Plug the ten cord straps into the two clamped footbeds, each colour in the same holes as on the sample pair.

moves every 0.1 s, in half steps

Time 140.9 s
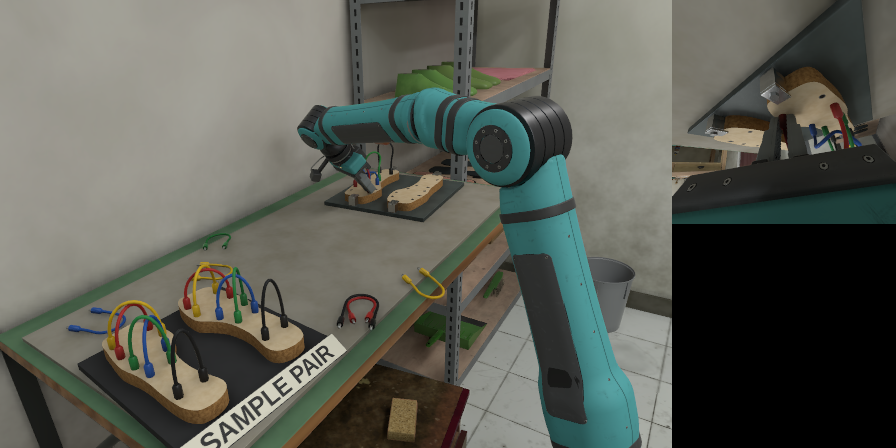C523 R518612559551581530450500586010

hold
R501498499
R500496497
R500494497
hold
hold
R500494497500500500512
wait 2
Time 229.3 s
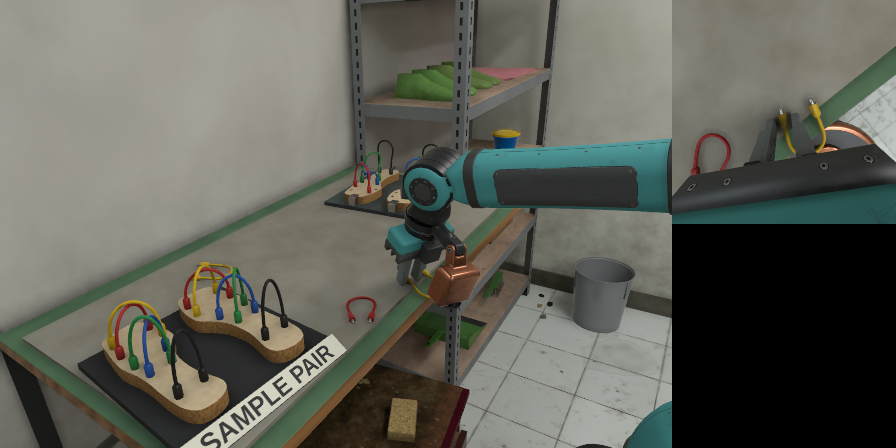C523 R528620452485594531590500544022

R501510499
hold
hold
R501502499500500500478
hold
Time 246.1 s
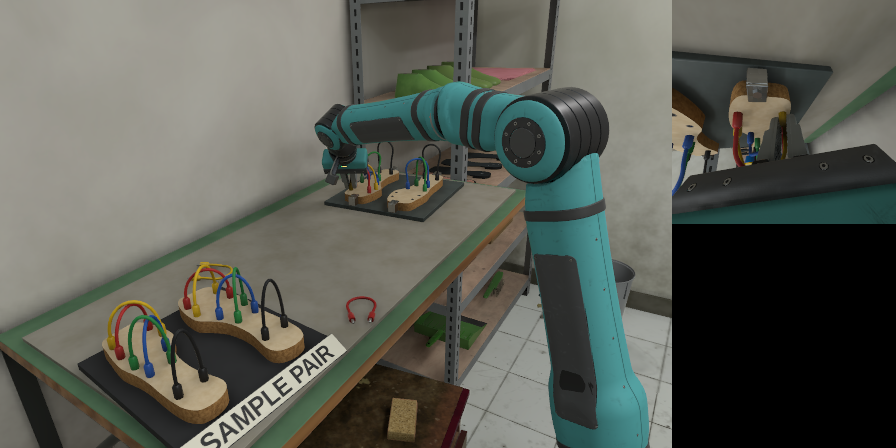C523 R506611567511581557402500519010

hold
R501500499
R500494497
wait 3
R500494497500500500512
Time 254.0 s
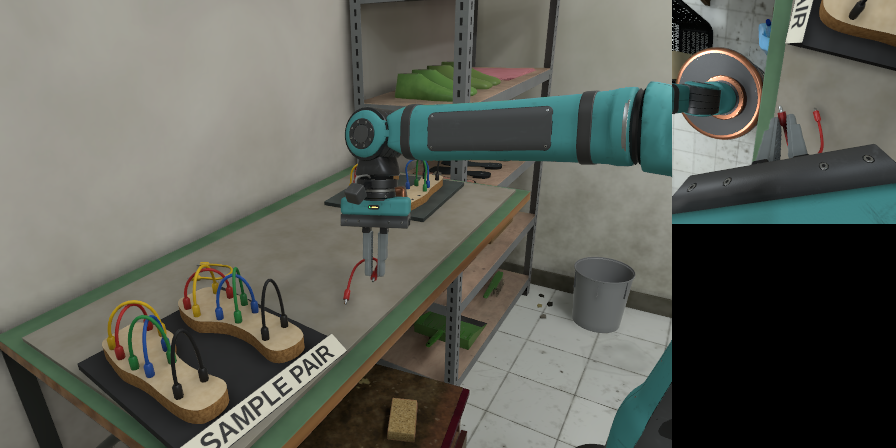C523 R512604435493596475403499523010

R539474618532496492500
R543490629535496492500
R544498633535496492500
R544500636538496492500
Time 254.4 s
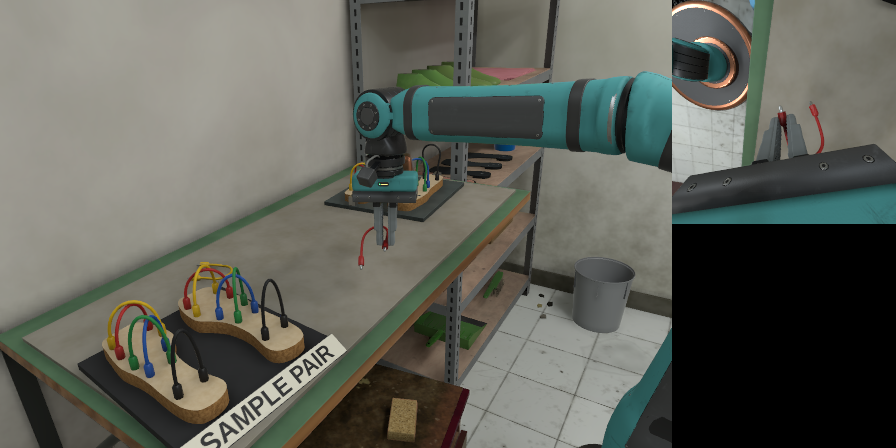C523 R519601456498600493402500521010

R544498636538494492500
R544498636538494492500
R544498636538496492500
R546498638538496492500
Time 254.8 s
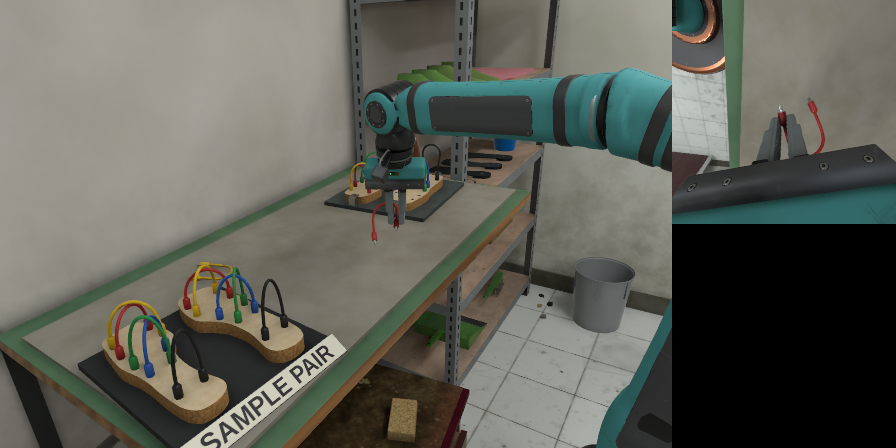C523 R527600480503599515402500518010

R546496638539496493500
R544496636539494493500
R543496635539494493500
R541494636538496495500
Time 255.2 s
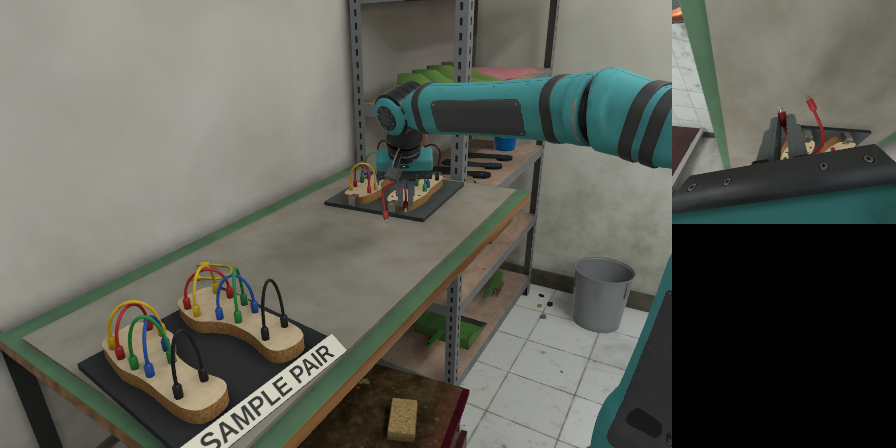C523 R535600504506593536401500516010

R541494636538496495500
R541494636540496496500
R541494633540494496500
R541496628538494495500
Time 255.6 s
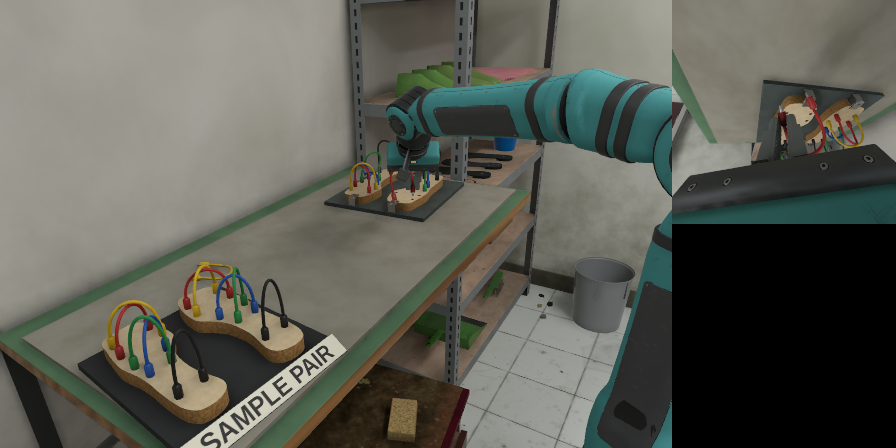C523 R542599528507583556401500513010

R537502615534496496500
R530508596528496497500
R521514567521498498500
R512516539513498498500
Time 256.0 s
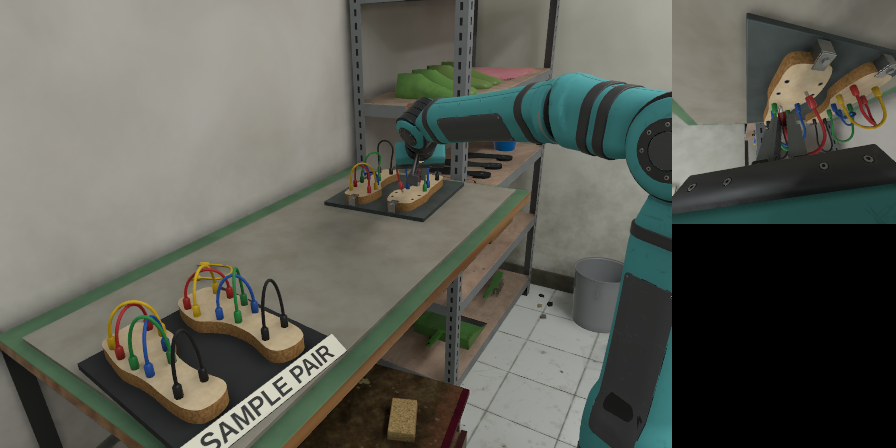C523 R548600546508572569401500511010

R506512517
R503506506503500500500
hold
hold
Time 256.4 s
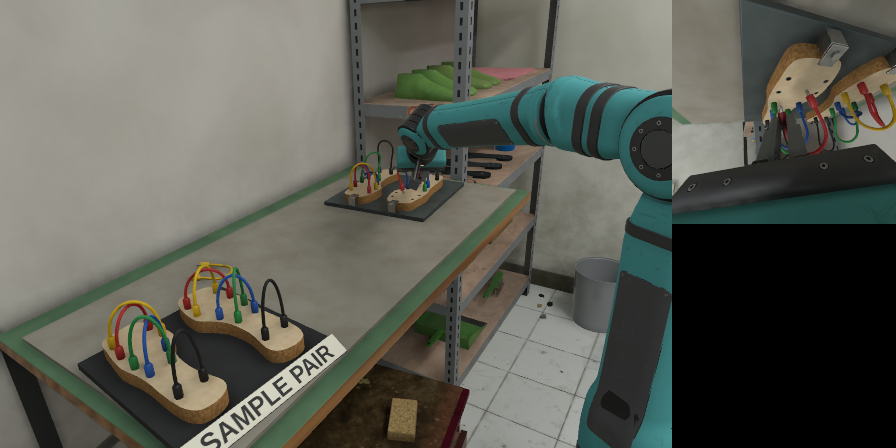C523 R549602548508570571401500511010

R500500497
hold
hold
hold
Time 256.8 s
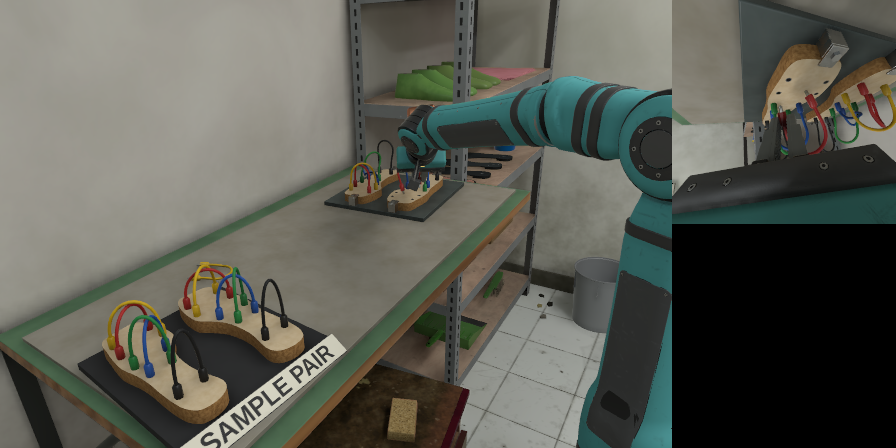C523 R549602548508570571401500511010

hold
hold
hold
R501496496
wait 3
R500512500500500500507
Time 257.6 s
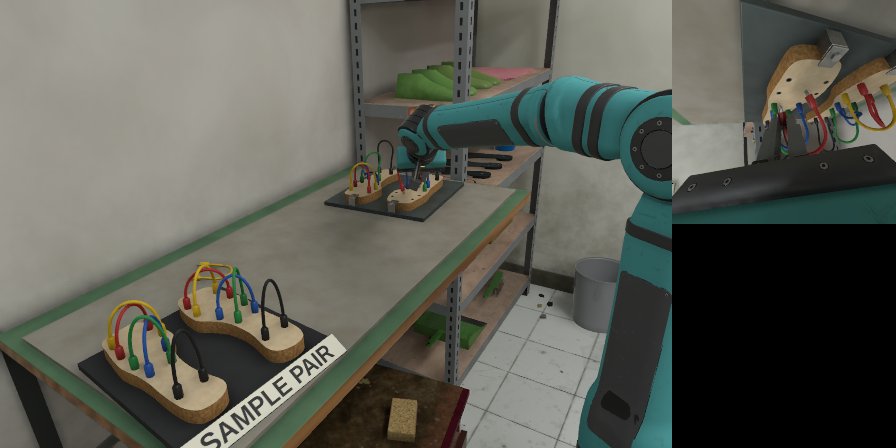C523 R549602548508570571401500511010

R500524503
R502528504
R503522506
R503512506
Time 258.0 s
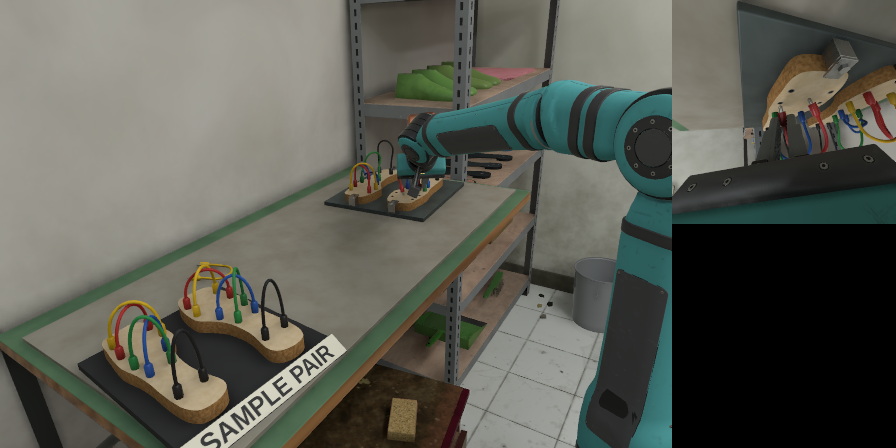C523 R549607549508570571401500511011

R502508504
R500504503
R500502500
R500502492
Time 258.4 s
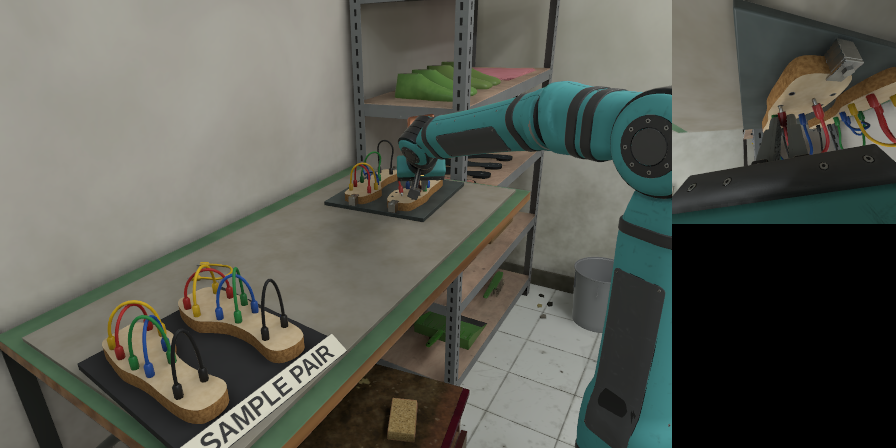C523 R549608550508570571401500511011

R500500486
R500498483
R500498483
R498498484500500500507
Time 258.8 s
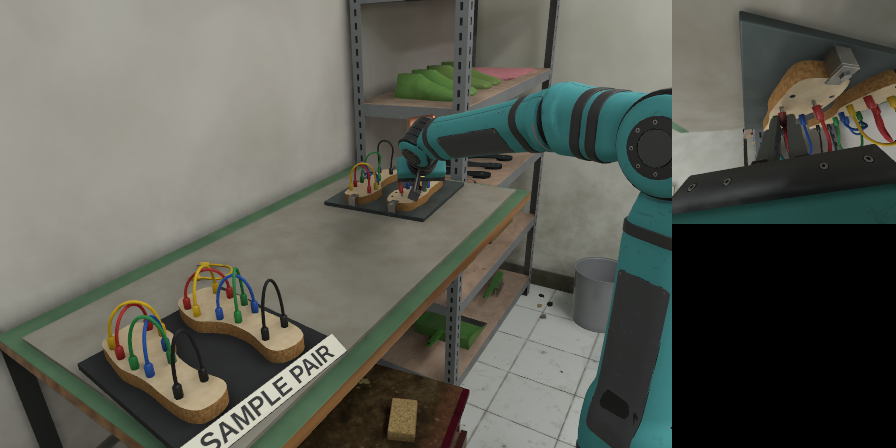C523 R549608548508569572401500511011

R500500489
hold
R501502496
R501502499
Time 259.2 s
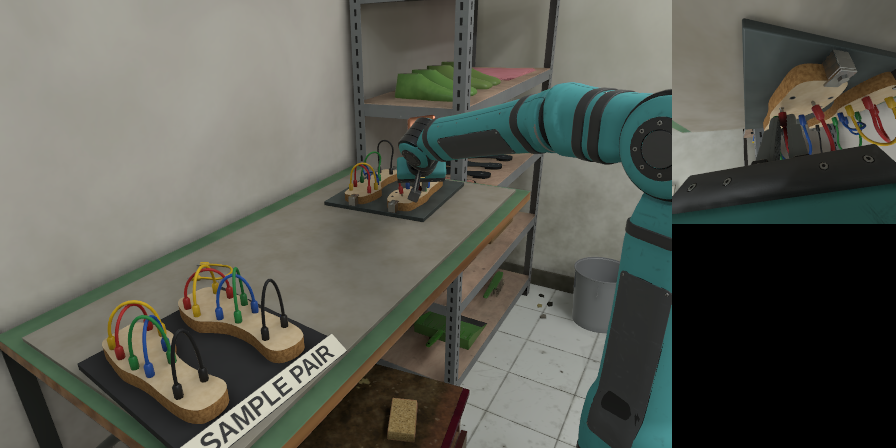C523 R549608547508569572401500511011

R501504501
hold
hold
hold
hold
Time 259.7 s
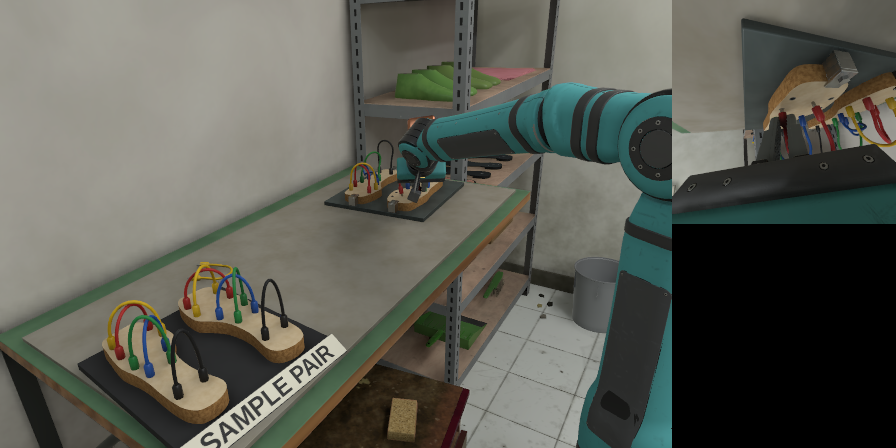C523 R549609548508569572401500511011

R500500500497500500490
R501502501
R501508501
R501516501499500501500
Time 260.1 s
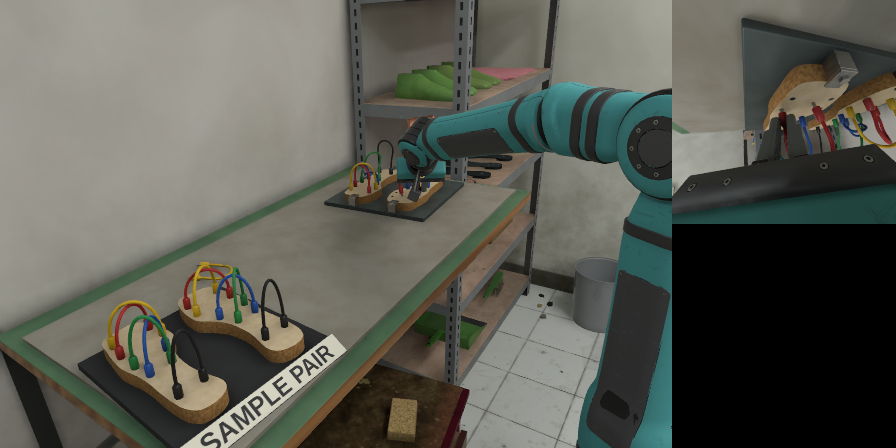C523 R549609548508570571401500511010

R500522503496500502500
R502528504494500500500
R502528507493500502500
R502524507494500500500
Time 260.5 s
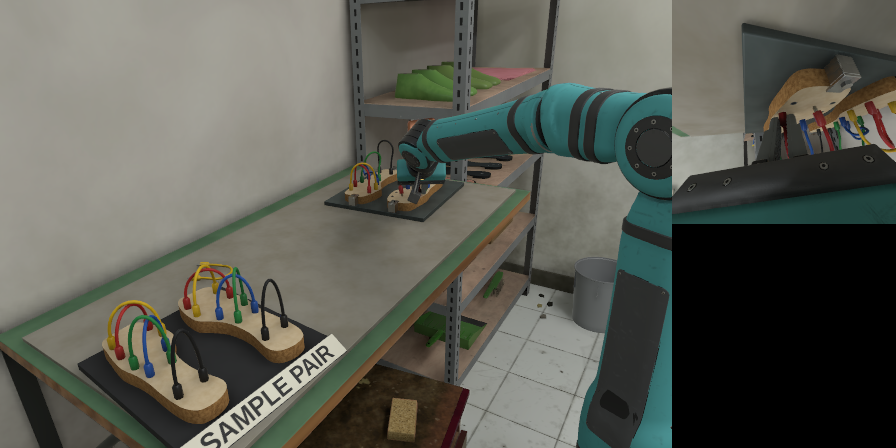C523 R549610548507571571401499511010

hold
hold
R500514503499500501500
R500506500501500501500
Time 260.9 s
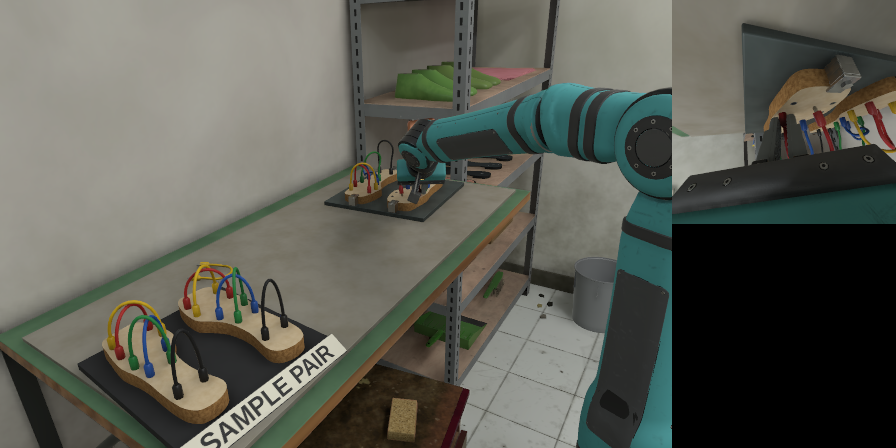C523 R549610548508570571401500511010

R500504500
R500504500500498500500
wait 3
R501500499500500500500
R500496497
R500494497
hold
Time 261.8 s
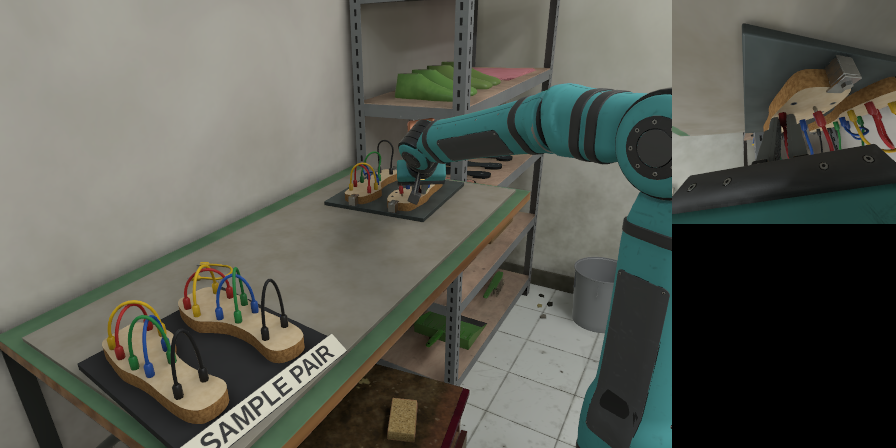C523 R549610548508570571401500511010

hold
R500494497501500501512
hold
hold
hold
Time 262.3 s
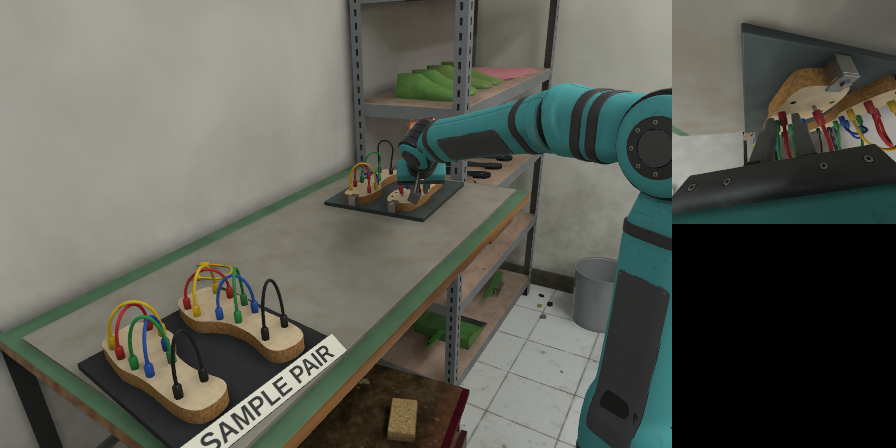C523 R549610548507570571401500511022

R500496494
R500492489
R495486482499500499500
R488480475494500497500
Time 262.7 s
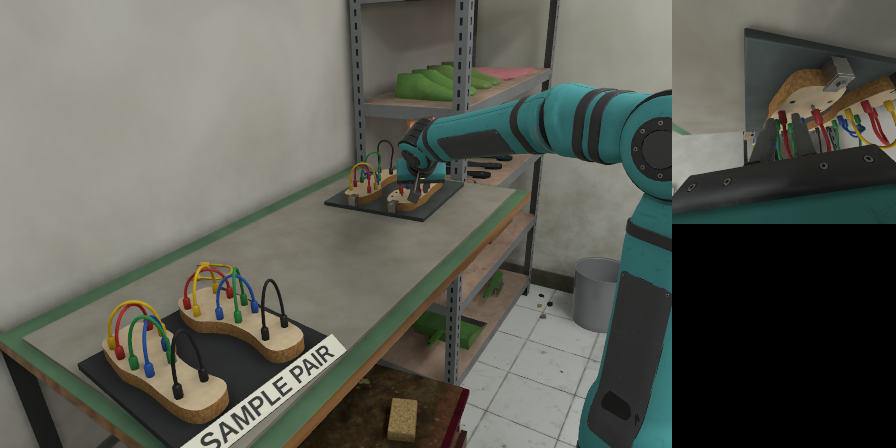C523 R548609546508570571401500511022

R474480475488502492500
R461480480483502489500
R452486490478502485500
R453488505476502485500
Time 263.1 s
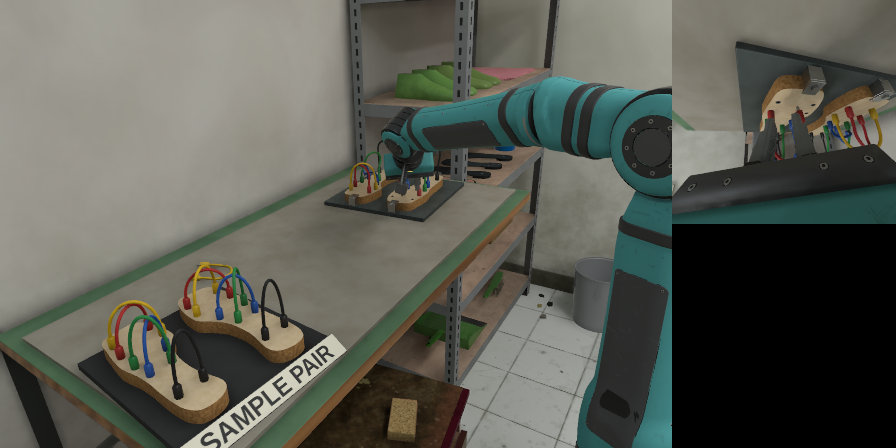C523 R541606543513576563401508511022

R461494518480500486500
R475504526484500490500
R488510524490500493500
R498512517
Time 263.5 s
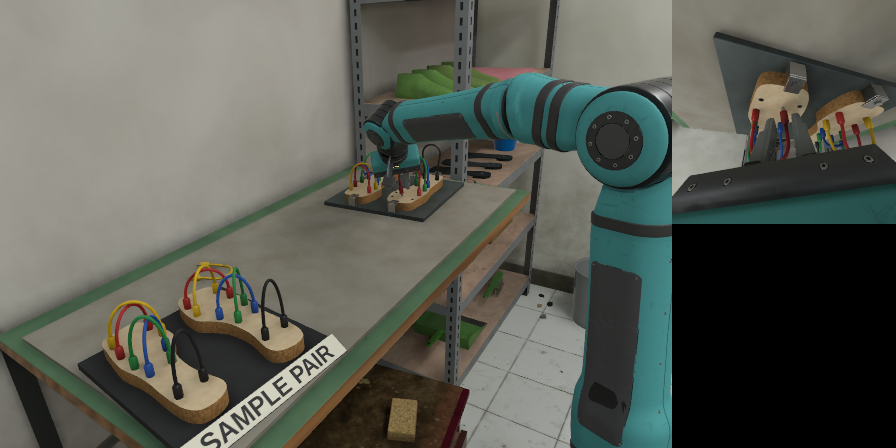C523 R537607548518581555402515510022

R502510510
R502506504
hold
hold
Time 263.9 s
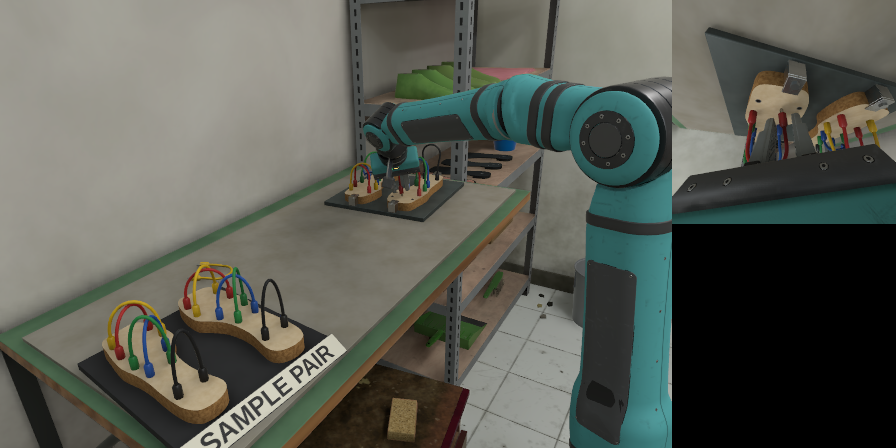C523 R537609549518581555402515510022

R501498499
hold
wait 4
R500496497500500500478
hold
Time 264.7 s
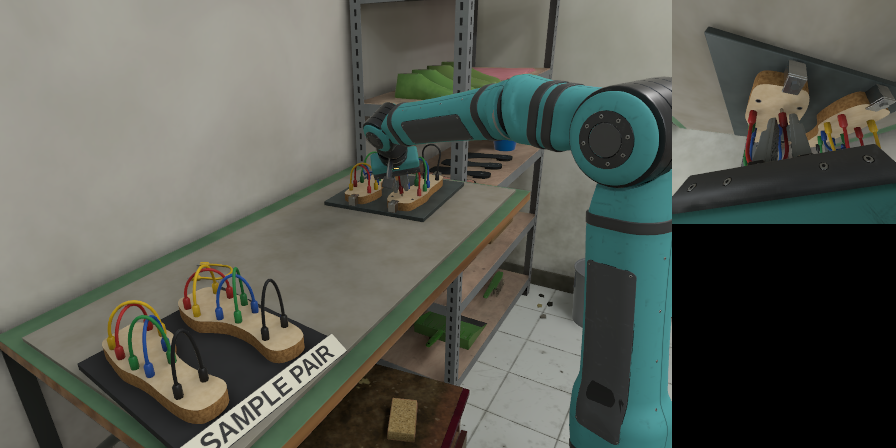C523 R537609549518581555402515510011

hold
hold
R500494497501500501500
R496490499502500504500
R486488500503500511500
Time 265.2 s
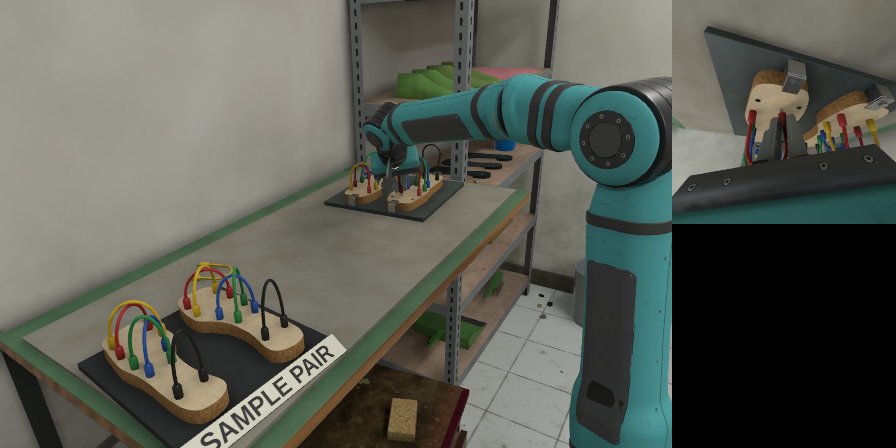C523 R537608549518581555402514511010

R475488503506500520500
R472490503506500522500
R479490502505500518500
R487494499503500511500
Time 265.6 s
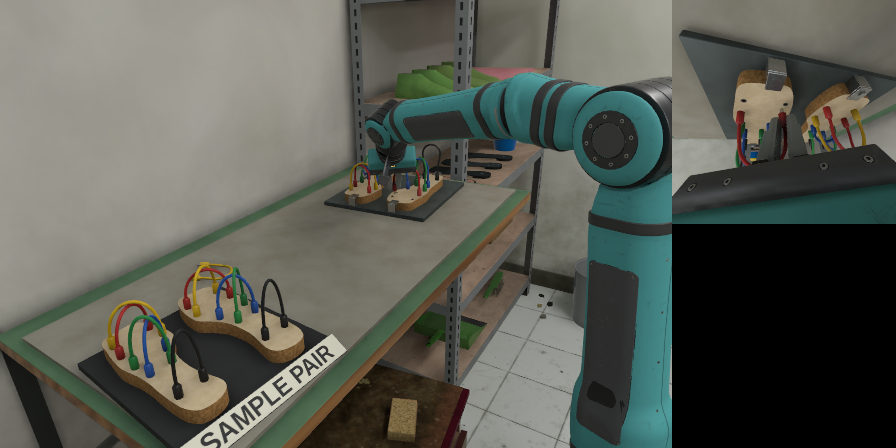C523 R533607550509581558401503511010

R493496499503500506500
hold
R500496497501500501500
R500496497
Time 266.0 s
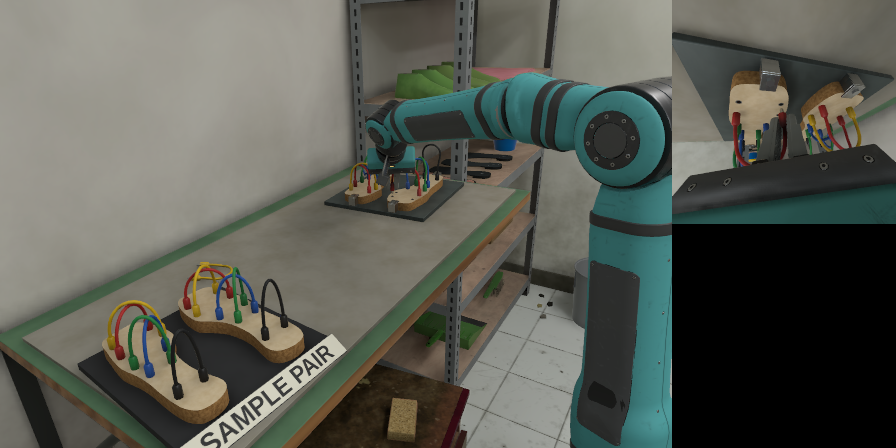C523 R532607550507581559401500511010

hold
hold
hold
R500500497
R500506497
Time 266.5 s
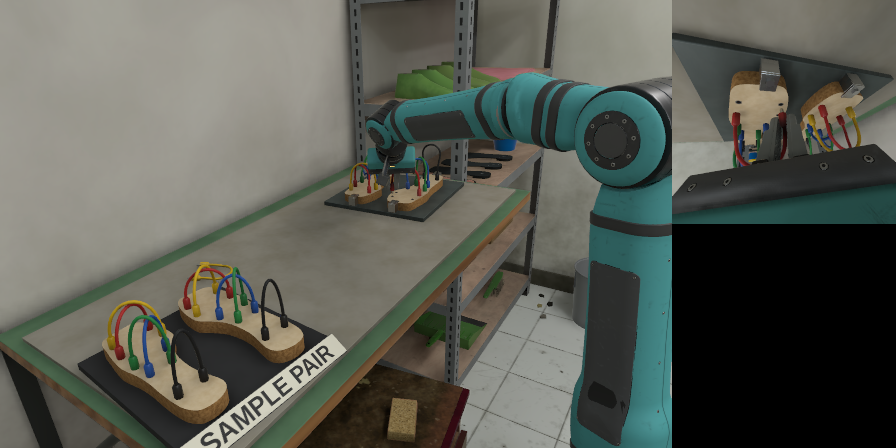C523 R532607550507581559401500511010

R500510497
R501512499
R500514500
R501520501497500500500
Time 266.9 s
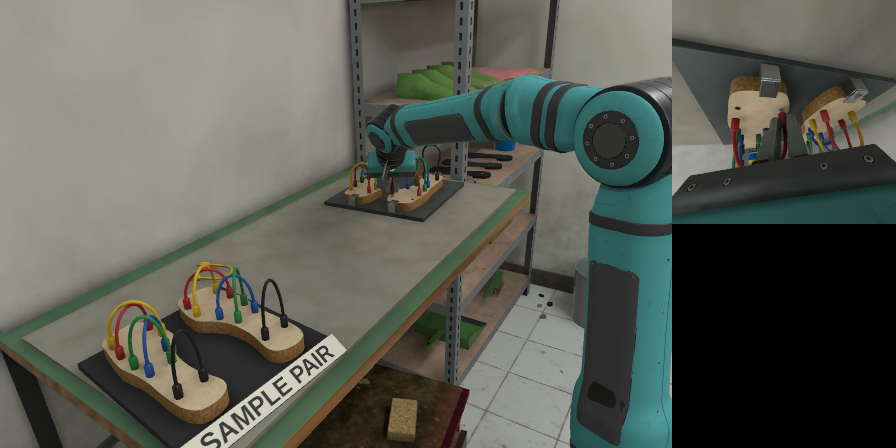C523 R532609550507581559401500511010

R500524503
R502528504496500502500
R500528506
R500524506497500500500
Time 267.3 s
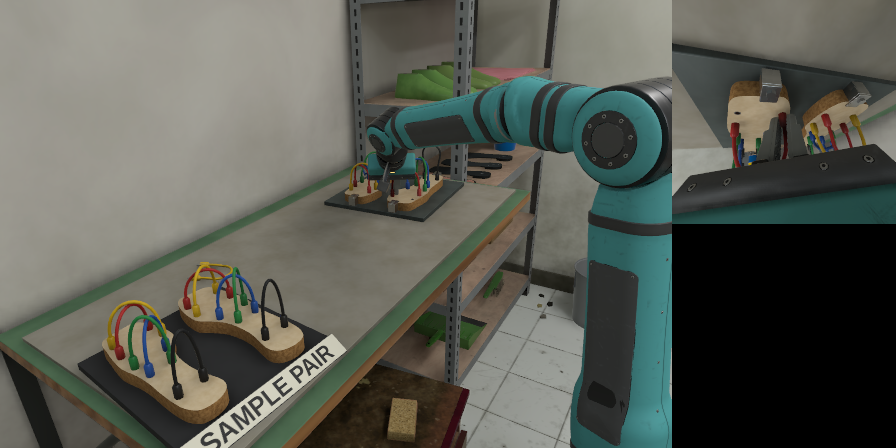C523 R532611550506581558401499511010

R500526506
R500524506
R500514503
R500504500500498500500
hold
R500502500
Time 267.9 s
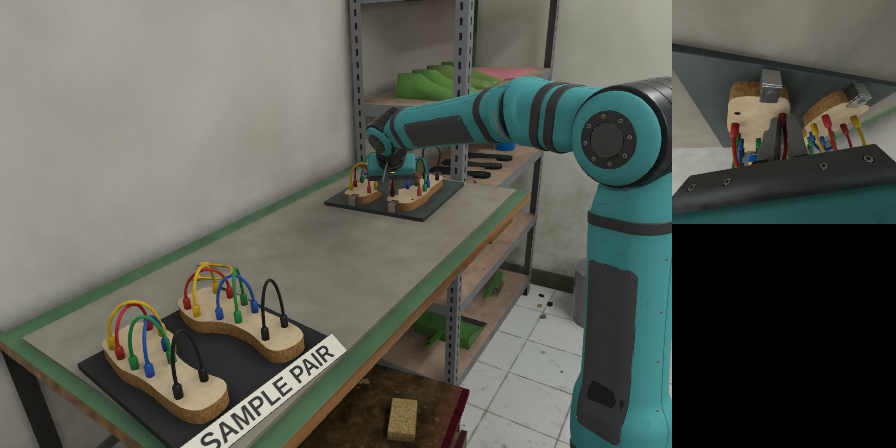C523 R532611550507581558401500511010

hold
hold
R501498499
R500496497
R500494497
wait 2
R500494497503500500540
R500494497503500500540
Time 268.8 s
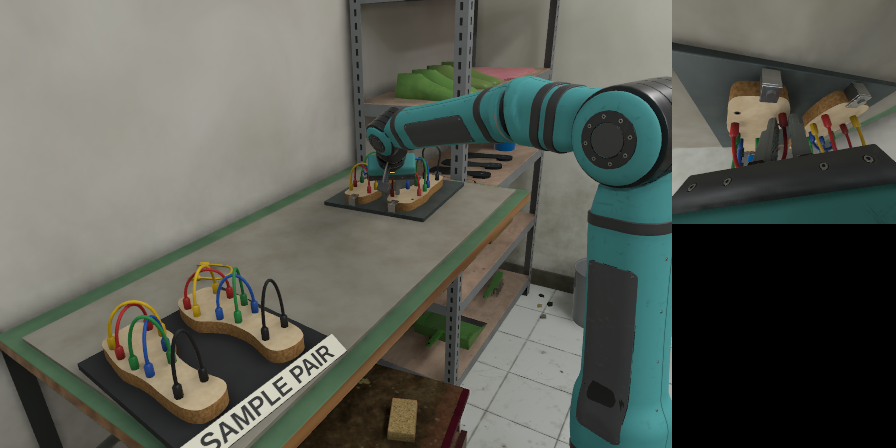C523 R532611551507581559401500511027

R500496497500500500540
R500498497500500500540
R501498499500500500532
hold
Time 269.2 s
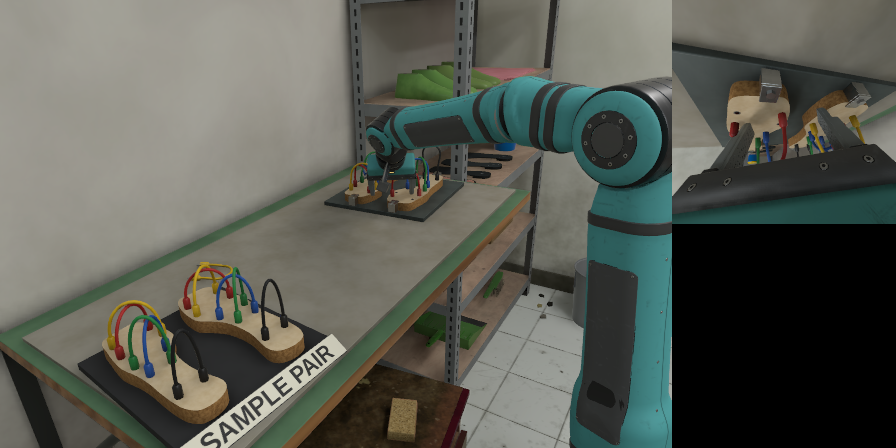C523 R532611551507581559401500511088

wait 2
R500492494
R500484489
R498472476
R498462462
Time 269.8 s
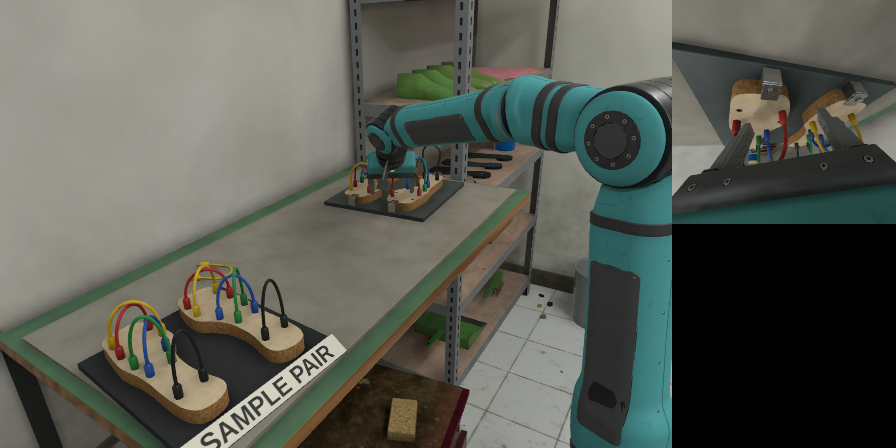C523 R532609549507581559401500511088

R494460442
R490466421
R484478401500496500500
R478492385503490500500
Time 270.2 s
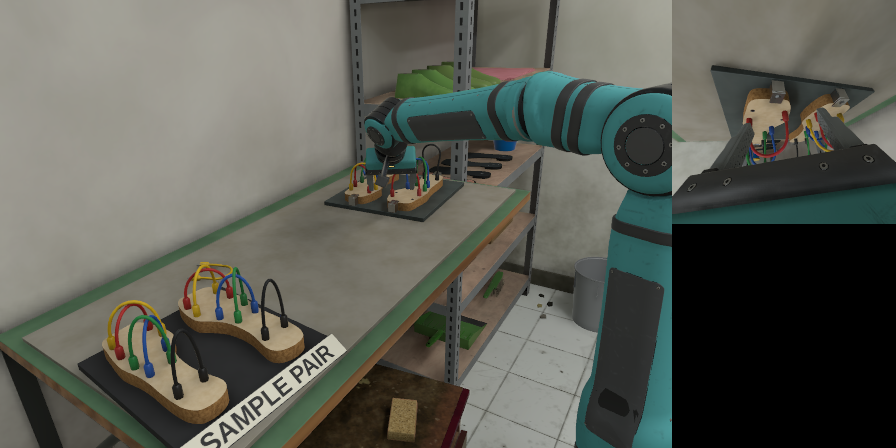C523 R530603537506581559401500510088

R472500373503484500500
R466502368506478500500
R462502366506474500500
R459500367507470501500
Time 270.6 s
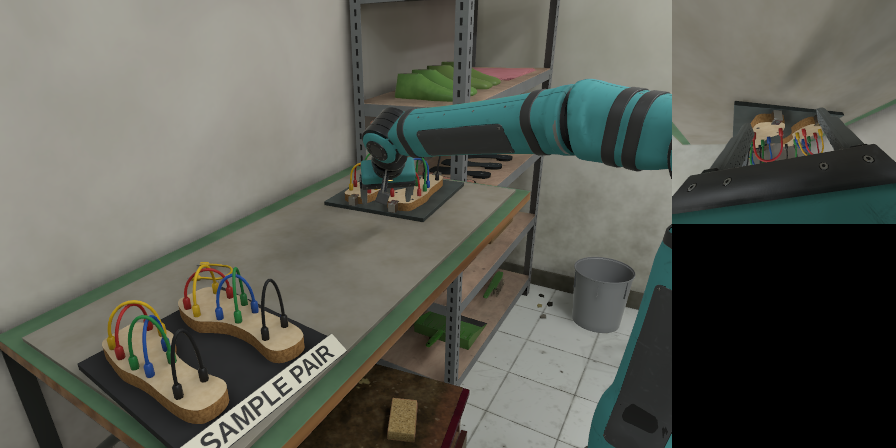C523 R524604515500579562400501498088

R457500365506470503500
R457500365506470503500
R457500365506470503500
R457500365506468503500
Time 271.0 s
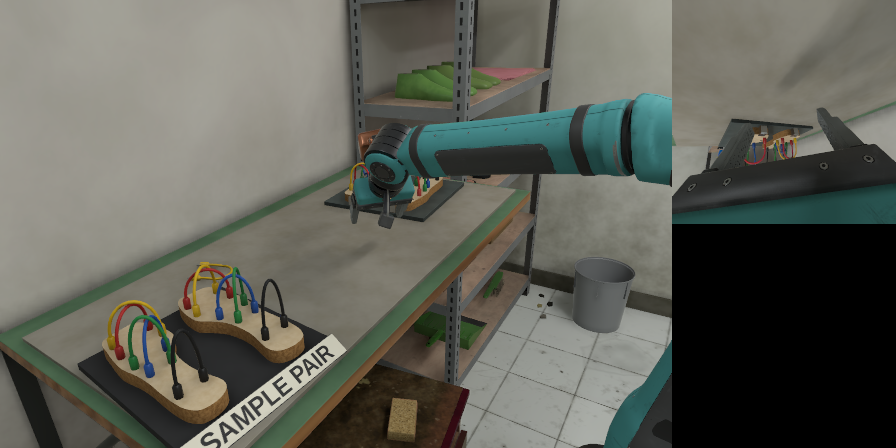C523 R516604492488576564402501481088

R457500365506468503500
R457502365506468503500
R457502365504468504500
R457502365506468506500
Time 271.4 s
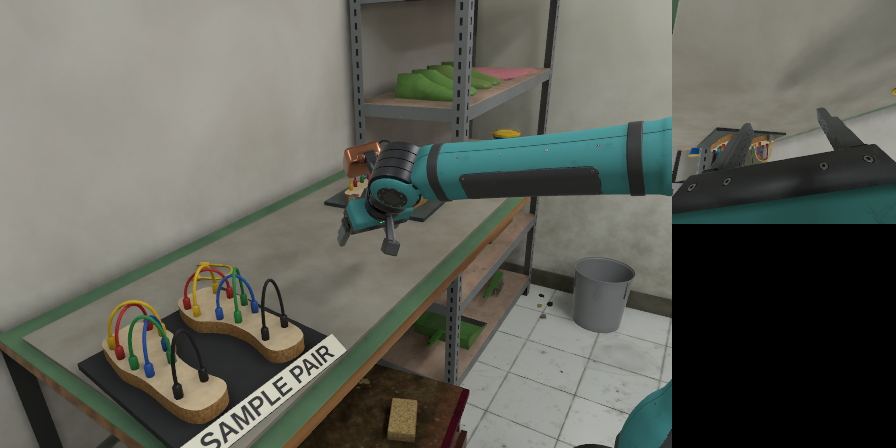C523 R508604468475573564407501463088

R457500365506470506500
R457500365506470506500
R456500364504468504500
R457500362504468504500
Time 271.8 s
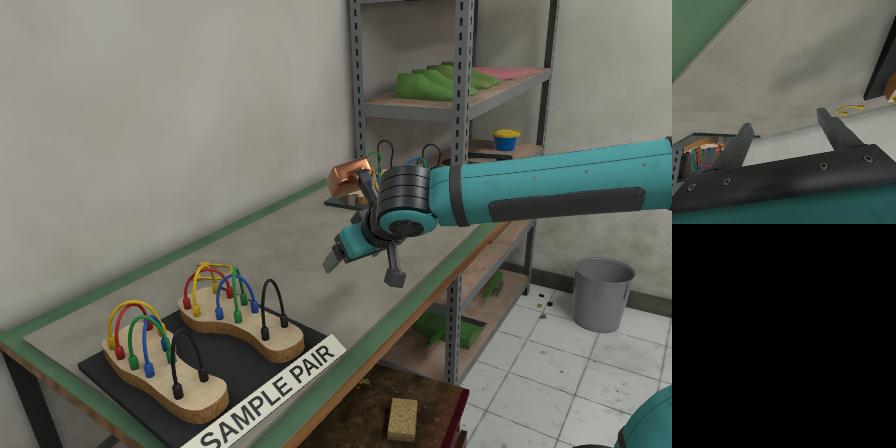C523 R501605445462569561415501447088

R456500361504468504500
R456502361503468506500
R454502362503470506500
R453502364503472506500
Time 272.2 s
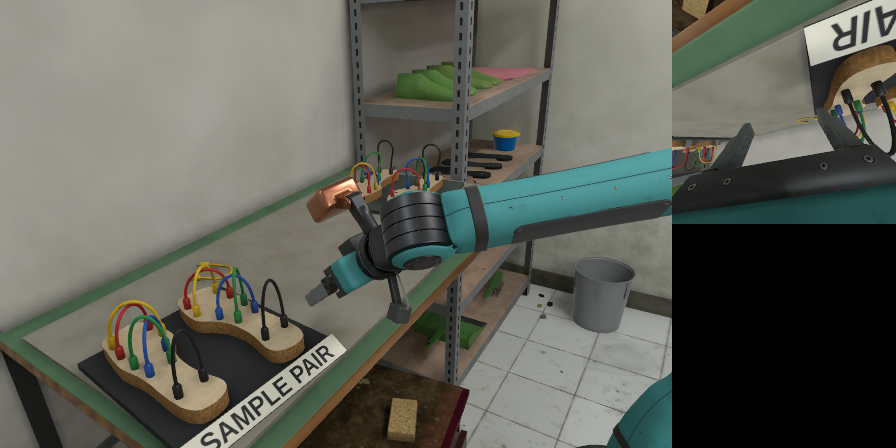C523 R493605421449566556427501432088

R452504374502478504500
R451506389500484503500
R454508415499490501500
R461510443
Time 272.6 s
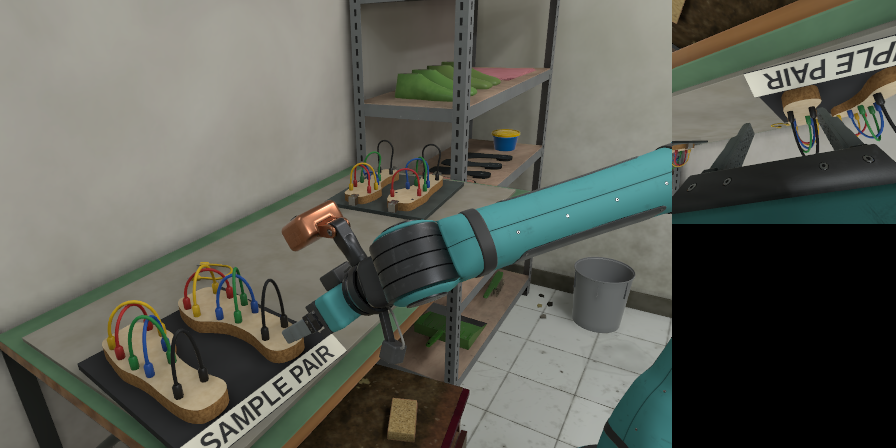C523 R485606402443564551434501425088

R472508471
R484504488
hold
R499498499
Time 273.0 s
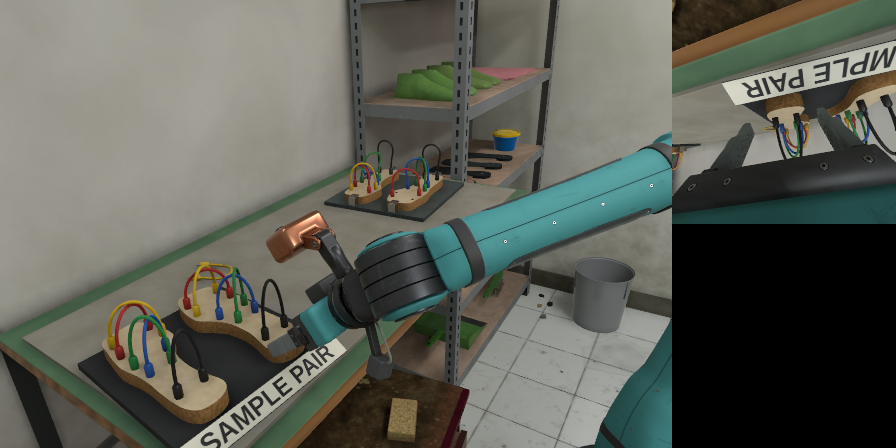C523 R481608398442565550435500424088

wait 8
R503500500
hold
hold
hold
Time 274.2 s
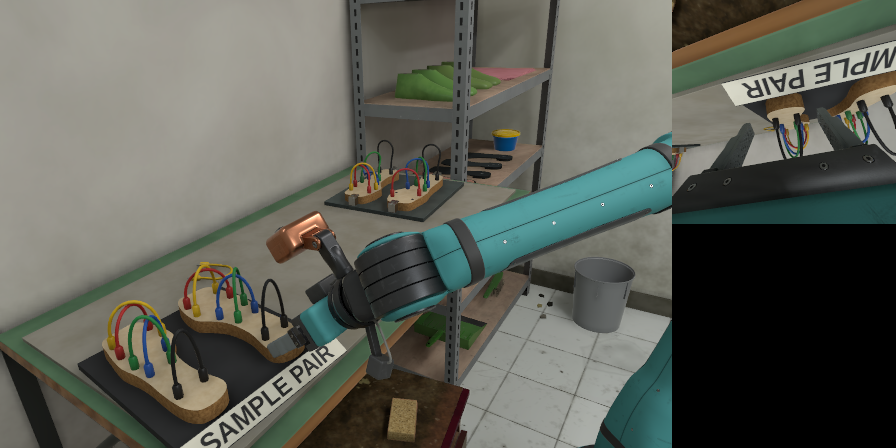C523 R481608398442565550435500424088

R497502503
R493506507
R486514512
R482520516
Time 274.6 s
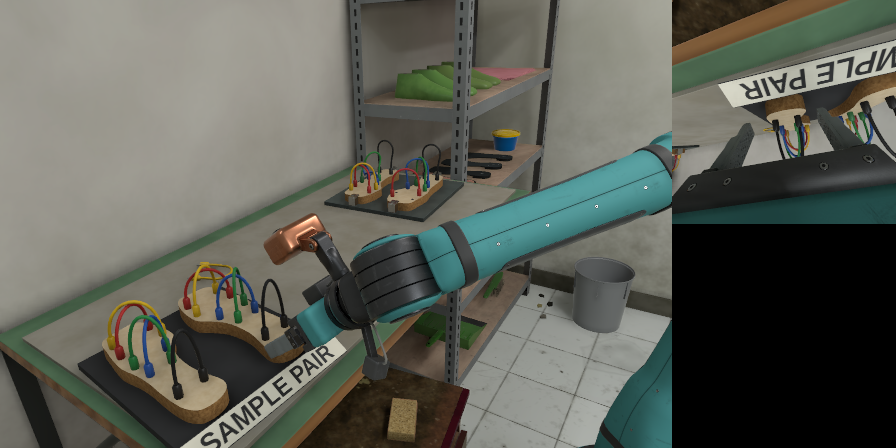C523 R479610400442565550435500424088

R476526519
R475526520
R478522517
R485516513
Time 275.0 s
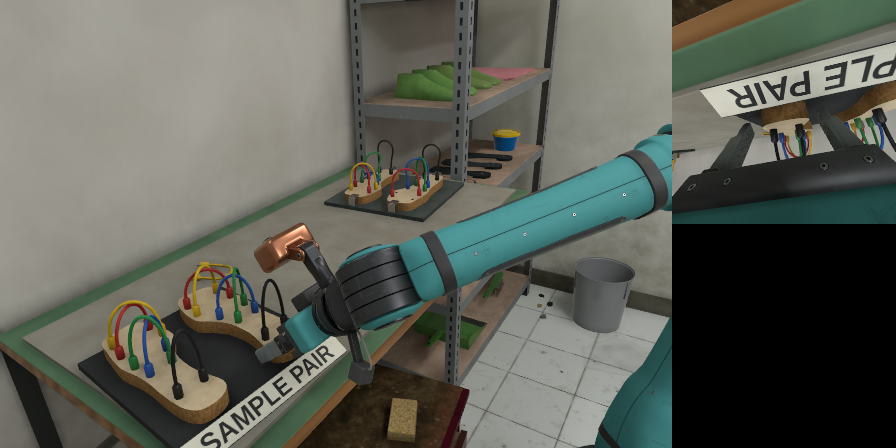C523 R475614403442565550435500424088

R492510509
R496504504
hold
hold
hold
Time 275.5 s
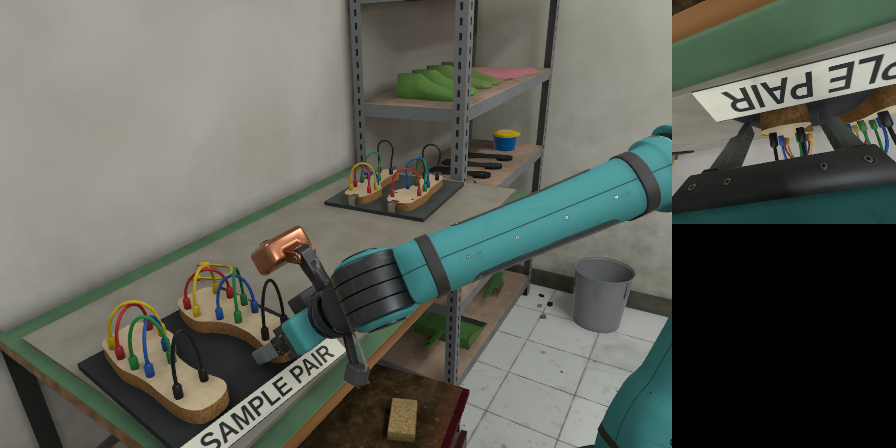C523 R474615404442565550435500424088

R501498499501500501493
hold
R501498499500500500493
hold
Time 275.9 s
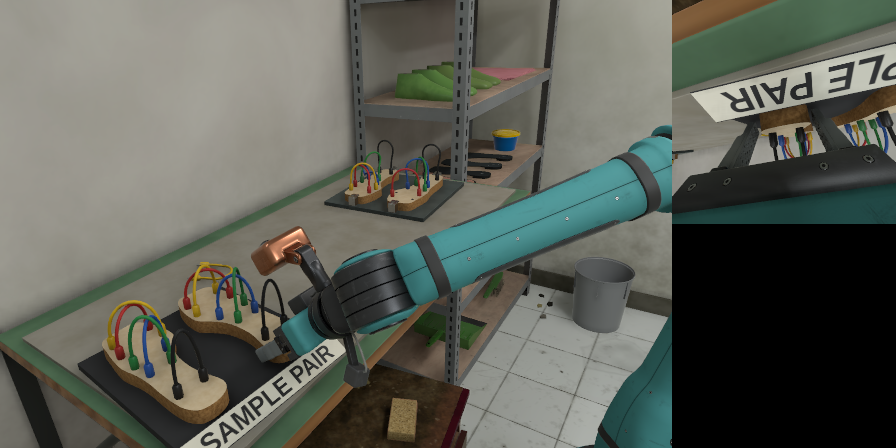C523 R474615404442564550435500424074

R503498500500500500493
hold
R503498500500500500493
hold
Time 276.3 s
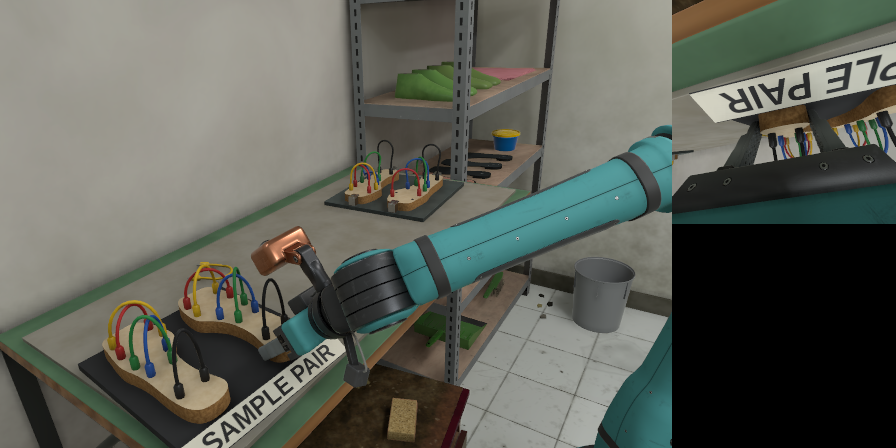C523 R474615404442564550435500424064

R501498499500500500493
hold
hold
R501498499500500500504
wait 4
R503498503
R504498507
